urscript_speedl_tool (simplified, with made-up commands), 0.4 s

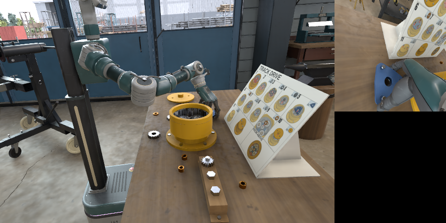R 178 424 940, -13 99 11, 72 17 -67, 96, tips 15 -9 124, 24 104 125, 7 105 125, -10 40 66, -21 39 60. Base. Camera 453, -2 40 92, 100 6 0

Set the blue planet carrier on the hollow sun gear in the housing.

speedl(in_tool([0.000, 0.000, 0.000, 0.00, 0.00, 0.00]), a=5)
rq_move(54)
set_thumb([0.001, 0.042, 0.004])
set_index([-0.001, -0.012, 0.003])
set_middle([0.000, -0.016, 0.000])
set_ring([0.000, 0.000, -0.003])
set_little([0.001, 0.000, -0.005])
set_base([0.000, 0.000, 0.000])
